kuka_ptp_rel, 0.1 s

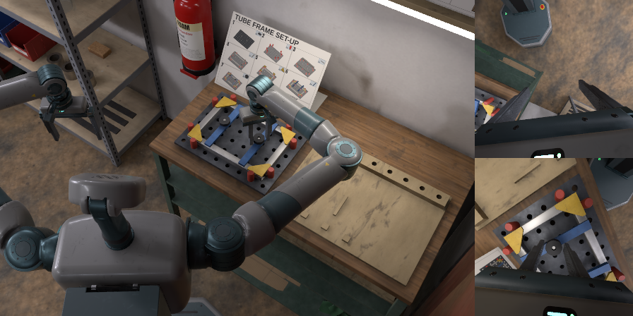R joints 82 55 -79 102 -94 94 -149, 599 -352 96, 0 0 -100, -26 97 0, 51. L joints 115 47 -102 116 -72 89 -114, 524 237 237, 0 0 -100, 0 100 0, 128. Torso joints 710. Base. Camera -451 -288 1510, 57 1 -82, -2 -100 -2

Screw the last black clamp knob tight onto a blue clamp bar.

R: PTP_REL {A1 -0.03, A2 0.00, A3 0.03, A4 -0.11, A5 0.08, A6 0.01, A7 -0.21}
